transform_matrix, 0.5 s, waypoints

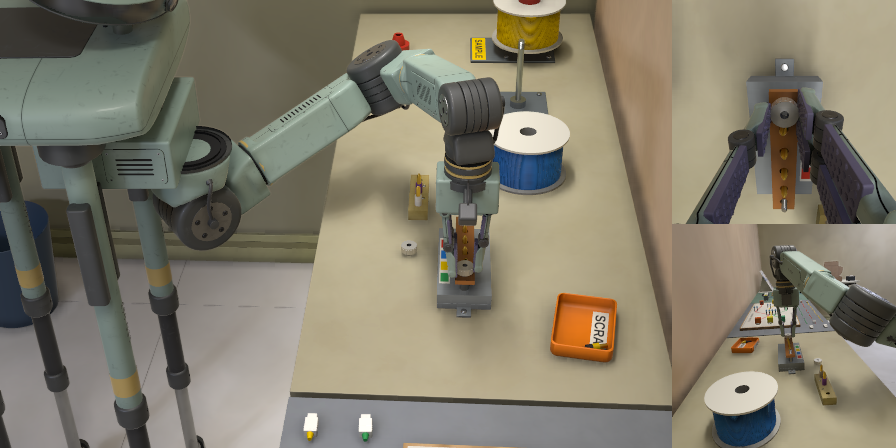R 641 -152 800, 0 0 -100, -100 3 0, 22. Base. Camera 579 -1369 1719, -8 81 -58, 100 7 -4
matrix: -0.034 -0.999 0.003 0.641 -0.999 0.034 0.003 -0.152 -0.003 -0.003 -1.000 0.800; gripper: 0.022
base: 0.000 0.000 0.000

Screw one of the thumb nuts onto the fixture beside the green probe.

matrix: -0.297 -0.955 0.004 0.640 -0.955 0.297 0.001 -0.151 -0.003 -0.004 -1.000 0.800; gripper: 0.037
base: -0.001 0.000 0.000
